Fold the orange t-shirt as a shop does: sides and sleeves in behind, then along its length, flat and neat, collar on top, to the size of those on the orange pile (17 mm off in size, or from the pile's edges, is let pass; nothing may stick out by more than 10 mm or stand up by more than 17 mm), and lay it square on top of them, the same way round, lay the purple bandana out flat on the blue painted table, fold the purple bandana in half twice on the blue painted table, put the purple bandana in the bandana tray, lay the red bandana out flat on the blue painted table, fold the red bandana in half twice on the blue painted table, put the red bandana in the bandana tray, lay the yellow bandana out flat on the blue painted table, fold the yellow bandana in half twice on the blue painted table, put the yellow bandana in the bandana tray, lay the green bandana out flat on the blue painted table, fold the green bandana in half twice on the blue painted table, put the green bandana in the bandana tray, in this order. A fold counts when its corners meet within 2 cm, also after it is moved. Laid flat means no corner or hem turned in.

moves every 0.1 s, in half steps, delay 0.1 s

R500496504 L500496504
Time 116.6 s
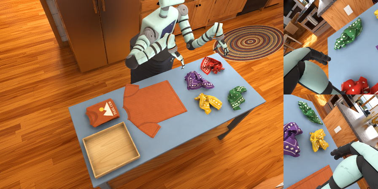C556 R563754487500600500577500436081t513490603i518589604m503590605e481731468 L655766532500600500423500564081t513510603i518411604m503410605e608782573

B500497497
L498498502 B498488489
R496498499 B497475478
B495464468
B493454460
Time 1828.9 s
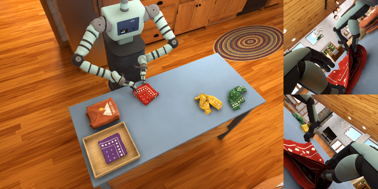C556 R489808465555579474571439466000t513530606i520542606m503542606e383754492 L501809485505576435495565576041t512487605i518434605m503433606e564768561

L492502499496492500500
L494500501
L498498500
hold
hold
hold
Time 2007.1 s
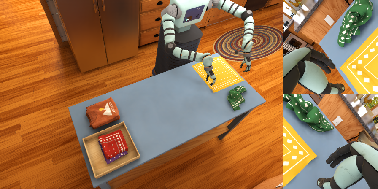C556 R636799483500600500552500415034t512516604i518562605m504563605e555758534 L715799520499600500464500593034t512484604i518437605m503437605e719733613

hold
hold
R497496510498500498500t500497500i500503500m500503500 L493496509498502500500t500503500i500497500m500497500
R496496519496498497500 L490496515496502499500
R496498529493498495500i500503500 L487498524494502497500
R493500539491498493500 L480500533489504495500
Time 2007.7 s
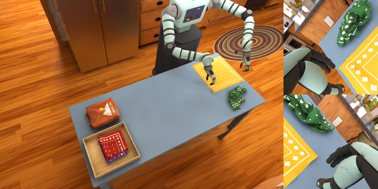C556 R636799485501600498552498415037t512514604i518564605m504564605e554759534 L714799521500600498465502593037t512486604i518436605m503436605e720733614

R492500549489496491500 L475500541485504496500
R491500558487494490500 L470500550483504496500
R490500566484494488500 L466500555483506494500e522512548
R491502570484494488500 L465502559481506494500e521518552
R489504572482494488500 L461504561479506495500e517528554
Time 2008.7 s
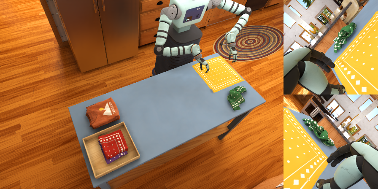C556 R632801518523593471557463426039t512513604i518565605m504565605e533776548 L697801549509593465476537590040t512487604i518434605m503434605e730743641

R489508558489496491500e480524533 L470508548485504496500
R490508550489496491500e481522529 L475508543487504496500
R491508539491496495500 L480508535492504497500
R492508529496498497500 L485508524496502499500
R492510519 L490510517
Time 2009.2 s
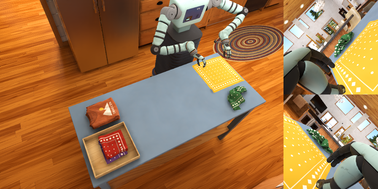C556 R629803532532587462556451433039t512513604i518565605m504565605e528783556 L690803561510587452482549585040t512487604i518434605m503434605e730750652

R494514513 L494514513
R493520511 L493518511
R495522511 L493522511
R495522511 L495524511
R495522509 L495522509
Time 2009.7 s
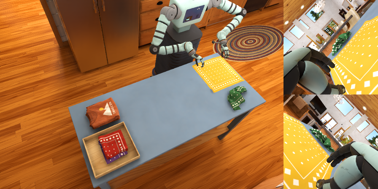C556 R628808536533586462556450434039t512513604i518565605m504565605e526785560 L688808564511587452482549585040t512487604i518434605m503434605e729754654

R497516506 L495516507
R497510504 L497510504
hold
L498498502
hold
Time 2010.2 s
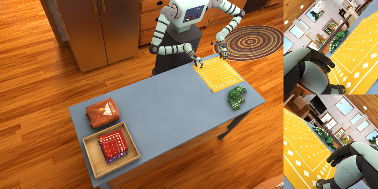C556 R627813538533586462556450434039t512513604i518565605m504565605e525787562 L687813566510587452482549585040t512487604i518434605m503434605e728757655

hold
R498498500
L498498500
L498500500
R498500502 L498498502498500500500
L500498502
hold
L498498500
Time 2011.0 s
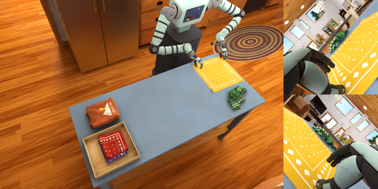C556 R627813537533586462556450434039t512513604i518565605m504565605e525787563 L687813566510587451482550585040t512487604i518434605m503434605e728757655

R500498500 L498500500
L498500502
R498500502
hold
L498500502
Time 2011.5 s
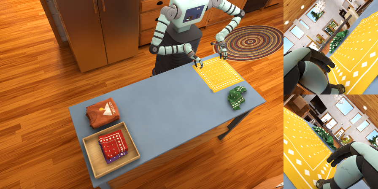C556 R627813537533586462556450434039t512513604i518565605m504565605e525787563 L687813566510587451482550585039t512486604i518434605m503434605e728758655

R497498504t501499501 L497500504t500502500
R495498509t501498501 L493500509t501503501
R493500511 L491500511
R491500511 L492500513t501504501
R490498513t500496500 L490500515t501505500
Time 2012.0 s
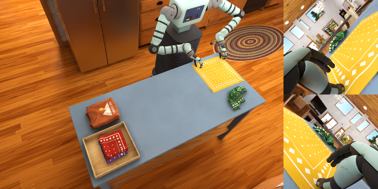C556 R627813539533586462556450434037t513516604i518565605m504565605e525787564 L686813567510587451482550585037t512484604i518434605m503434605e727758656

R490498515t500495500 L490500517t500506500
R490500515t500495500 L488500518t500507500
R488500518t500495500 L486500520t500507501
R488498518t500494500 L486500520t500508501
R488498518 L488500520
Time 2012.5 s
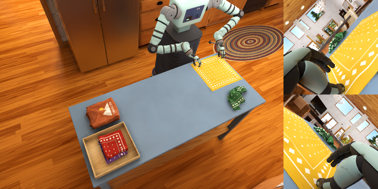C556 R624813543533586462556450434038t513515604i518565605m504565605e522788566 L684813571510587451482550585037t513484604i518434605m503434605e727760659

R488500518t500494501 L488502520t501508500
R486500520 L486502520t501509500
R488498520 L486502520
R490500517 L488500520t501510500
R490500515 L490500517
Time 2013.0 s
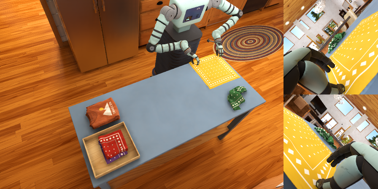C556 R621813548533586462556450434040t513513605i518565605m504565605e519789570 L681813576510587451482550585038t513485604i518434605m503434605e726761662

R490500513t500494500 L490502517
R492500513 L490502515
R493500511 L492500513t500509501
R495500509 L495500509
R495498507 L497502506
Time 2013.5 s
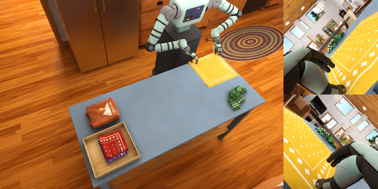C556 R619813551533586462556450434039t513514605i518565605m504565605e517789572 L678813580510587451482550585040t513487604i518434605m503434605e725762664

L497502506
Rt500495499
hold
Lt500510500
Rt500496500
hold
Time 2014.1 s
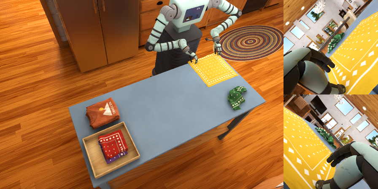C556 R618813552533586462556450434041t513511604i518565605m504565605e517789573 L678813581510587451482550585039t513486605i518434605m503434605e725762665

Rt500497501 L498500502
R498494502 L498496502
R499488504 L499492504
R497484504500498502500t500499500 L499488504498498498500
R495484505t500503500 L499484504t500504499
R495486505t500504500 L499486504t500497499
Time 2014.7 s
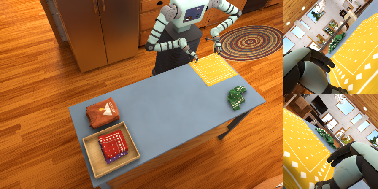C556 R618811552532587462557451434044t513509605i518565605m504565605e517789573 L678811581511586451481550584048t513495605i518434605m503434605e725762665

R493490507498500498500 L497490508t500493500
R489494511 L496494513498500500500t500493500
R486498518496500497500 L494498519496500499500t500495500
R480500521493500495500 L491500527492500497500t500497500
R479502523493500493500e476494517 L490500531490500497500
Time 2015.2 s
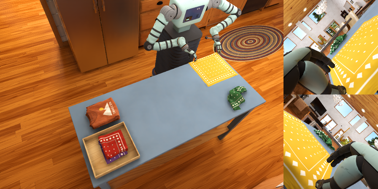C556 R615810555534585460556448435040t513512605i518565605m504565605e514789575 L677810585512585449482553583041t513488604i518434605m503434605e725762668

R477502527491500493500e476494517 L490500531490500497500
R479502525491500493500e478494519 L492502529490500497500
R482502520491500493500 L493504527490500497500
R484506516491502493500 L493506523490500497500
R487510512493500493500 L494510517488500498500e493510509
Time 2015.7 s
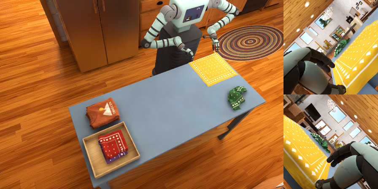C556 R610811561539579453552439440040t513512605i518565605m504565605e508787580 L675811592514579440483561577040t513487604i518434605m503434605e723764675

R489516511493500493500 L498516514488500498500
R491520509491500493500 L498520512490500497500
R493520509491500493500 L497520510492500499500
R493516507495500495500 L497516508494500499500
R495510505 L497510504496500499500
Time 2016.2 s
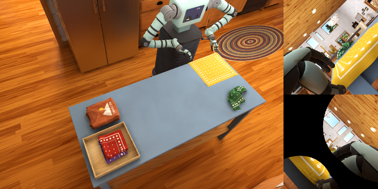C556 R608816563544573448547431445040t513512605i518565605m504565605e505787584 L674816595515573433484569571040t513487604i518434605m503434605e720767678

hold
R500498500498500500500
R500498500
hold
hold
